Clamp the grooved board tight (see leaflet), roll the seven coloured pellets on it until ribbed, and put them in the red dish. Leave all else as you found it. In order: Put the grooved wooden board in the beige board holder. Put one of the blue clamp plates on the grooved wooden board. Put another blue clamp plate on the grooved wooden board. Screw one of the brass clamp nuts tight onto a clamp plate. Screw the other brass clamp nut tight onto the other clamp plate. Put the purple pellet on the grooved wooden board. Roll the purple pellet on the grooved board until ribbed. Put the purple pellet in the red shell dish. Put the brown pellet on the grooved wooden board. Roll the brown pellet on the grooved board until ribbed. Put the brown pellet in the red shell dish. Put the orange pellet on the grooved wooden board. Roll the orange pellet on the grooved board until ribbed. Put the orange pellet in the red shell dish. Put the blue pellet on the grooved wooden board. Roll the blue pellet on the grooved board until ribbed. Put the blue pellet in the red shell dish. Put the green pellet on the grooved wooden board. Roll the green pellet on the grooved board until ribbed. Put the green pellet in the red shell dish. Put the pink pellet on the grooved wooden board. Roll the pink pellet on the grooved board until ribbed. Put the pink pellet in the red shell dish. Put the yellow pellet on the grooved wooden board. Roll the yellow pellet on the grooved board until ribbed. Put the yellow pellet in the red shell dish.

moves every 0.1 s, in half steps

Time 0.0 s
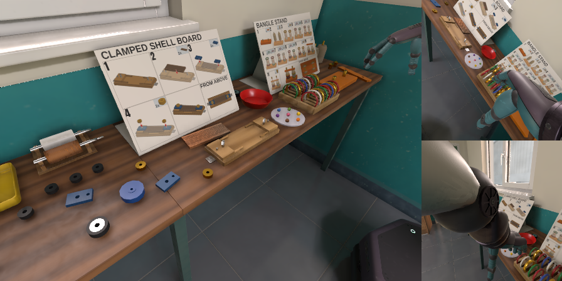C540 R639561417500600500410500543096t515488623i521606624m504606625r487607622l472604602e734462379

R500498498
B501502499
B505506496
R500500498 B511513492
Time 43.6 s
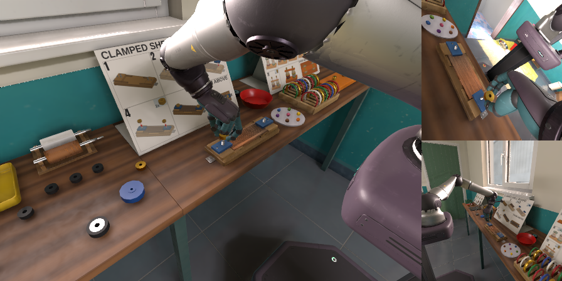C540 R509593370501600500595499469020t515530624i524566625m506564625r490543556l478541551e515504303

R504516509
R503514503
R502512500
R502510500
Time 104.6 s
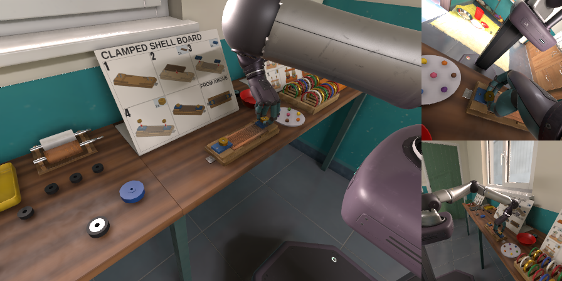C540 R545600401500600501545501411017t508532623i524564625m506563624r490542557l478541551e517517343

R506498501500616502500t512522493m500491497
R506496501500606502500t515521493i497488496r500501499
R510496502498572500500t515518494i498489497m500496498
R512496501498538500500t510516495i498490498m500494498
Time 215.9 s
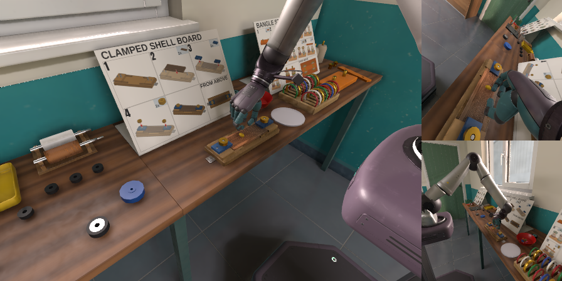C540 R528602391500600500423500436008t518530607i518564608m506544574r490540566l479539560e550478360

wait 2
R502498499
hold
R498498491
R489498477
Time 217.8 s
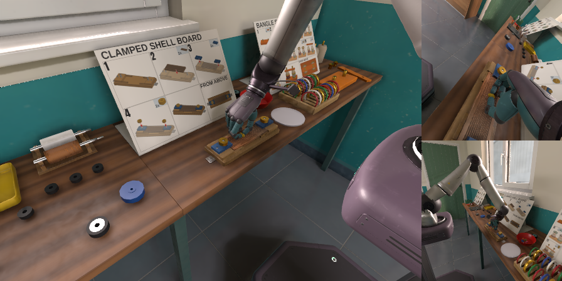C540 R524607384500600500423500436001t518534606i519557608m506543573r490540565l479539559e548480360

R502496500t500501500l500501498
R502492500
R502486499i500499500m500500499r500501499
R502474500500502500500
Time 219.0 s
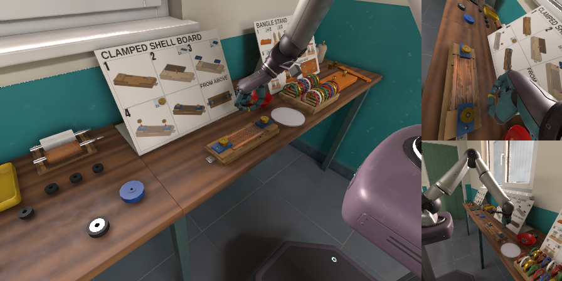C540 R532597410500600499400500496000t518535606i519555608m506543571r490541563l478540557e555475361

R549500639502606500500
R547506632502602500500r500499501
R542512625502596500500
R534522607502584500500m500500501
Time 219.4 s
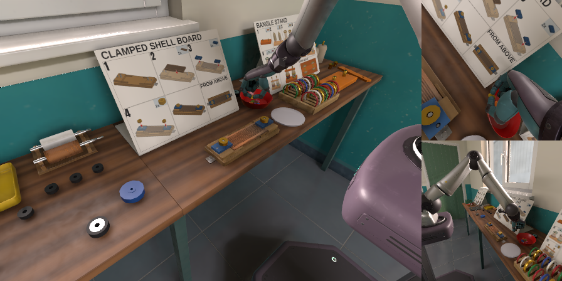C540 R539597432500600499414500552000t518535606i519555608m506543572r490540564l479539558e556479365

R528526583502568499500
R518526554502546499500l500500501
R510516527502526499500
hold
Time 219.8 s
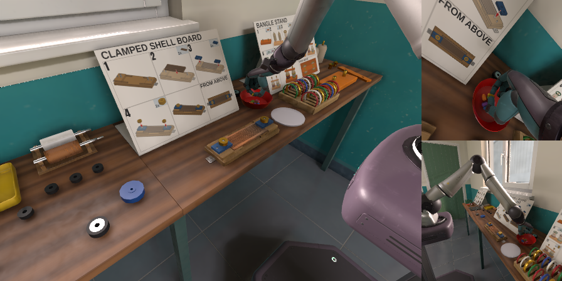C540 R543601443500600499435500576000t518535606i519555608m506543573r490540565l479539559e554483368

R502502500
hold
hold
R500512498r500500501
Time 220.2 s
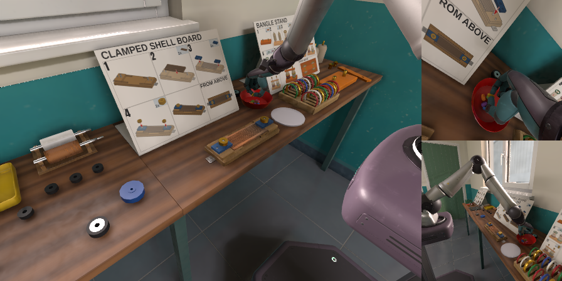C540 R543602444500600500436500577000t518535606i519555608m506543573r490540565l479539559e554483368

R499524498
R499532498
R499532498
R500524498
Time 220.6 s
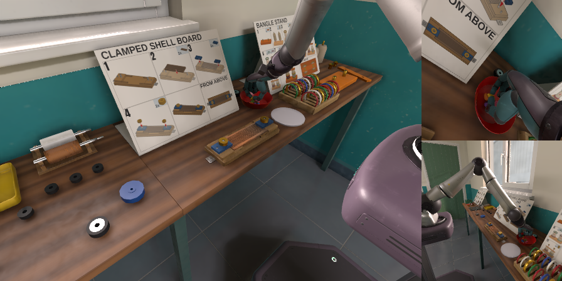C540 R542606444500600500436500577000t518535606i519555608m506543573r490540565l479539559e553486370

R500516498
Rt500499500i500502500
Rt500498500i499505500m500500501
Rt500497500i499507500
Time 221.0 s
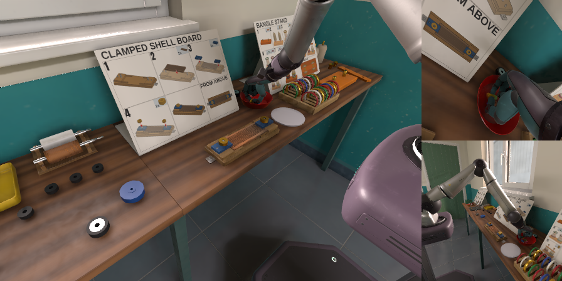C540 R542608443500600500436500577000t518534606i519556608m506543573r490540565l479539559e553488371

Rl500500501
hold
R502496499
R502478499
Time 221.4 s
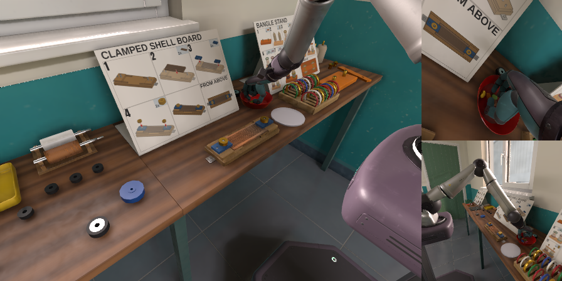C540 R542608443500600500436500577005t518532606i518562608m506543574r490540566l479539560e553488371

R502456499
R500424498
R505402497t499494501i499506500
R519388490t500492502i499507500
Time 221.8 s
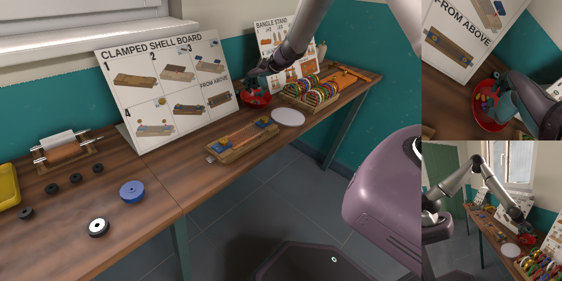C540 R542599443500600500436500577007t517531606i518563608m506543574r490540566l479539560e555481366

R539386483t500495500
R562400472t498487501i498513501
R572420466t499495499i499505500
R569444467t498489505i498514508
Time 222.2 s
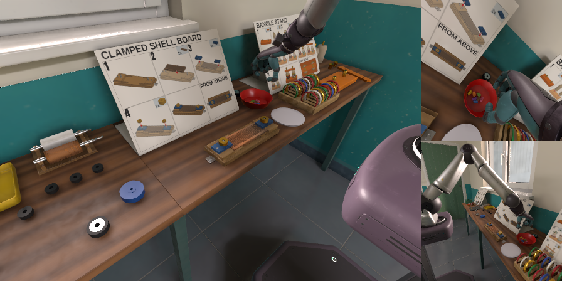C540 R550582440500600501436500577025t516519607i516575608m506543574r490540566l479539560e560469358

R555460474t499490508i499509508
R535478484
Rt499495504
hold
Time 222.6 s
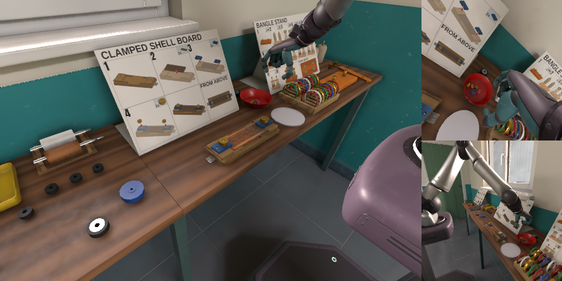C540 R558577437500600500436500577039t515509615i515584616m506543574r490540566l479539560e564465355

R502498499
Rt501500500
hold
hold
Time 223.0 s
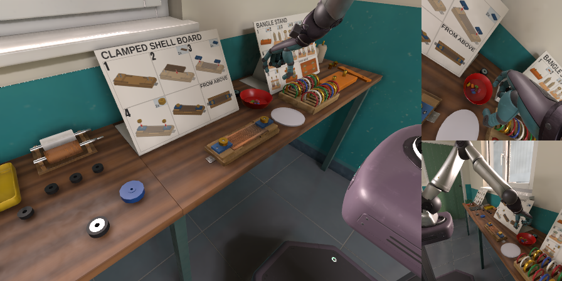C540 R558577437500600500436500577039t515509615i515584616m506543574r490540566l479539560e564465354

hold
hold
hold
hold
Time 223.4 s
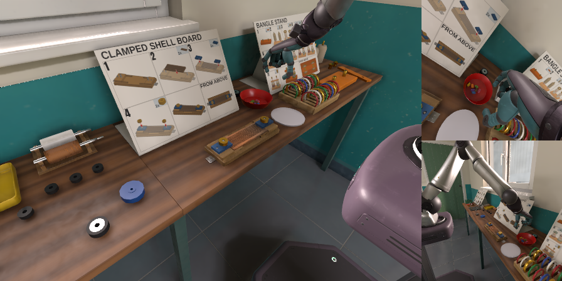C540 R558577437500600500436500577039t515509615i515584616m506543574r490540566l479539560e564465354

done
